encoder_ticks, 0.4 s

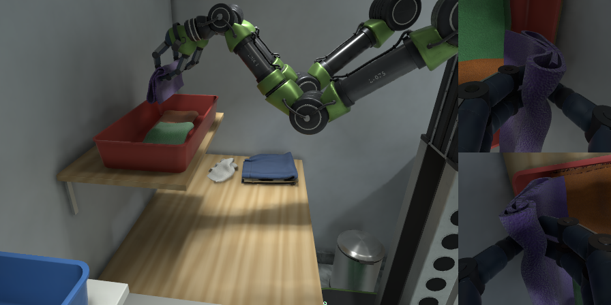R joints -13 43 95 -19 -67 -164, 790 -104 622, 54 0 -84, -84 11 -54, 4, tips 0 -12 145, 12 10 147, -12 8 147. L joints -16 44 93 -19 -66 -166, 792 70 623, 55 1 -84, 84 3 55, 0, tips 0 12 145, 12 -4 147, -12 -3 146. Torso joints 810. Base. Camera 469 963 806, 13 -89 -43, -99 -14 0
1895,2537,3133,1837,1282,183,4,0,-12,145,12,10,147,-12,8,147,1862,2547,3111,1837,1297,155,0,0,12,145,12,-4,147,-12,-3,146,810,0,0,2048

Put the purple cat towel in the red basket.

1909,2571,2985,1832,1397,216,0,0,21,125,12,-17,133,-12,-19,132,1877,2582,2961,1832,1413,186,0,0,-21,124,12,21,131,-12,22,131,810,0,0,2048
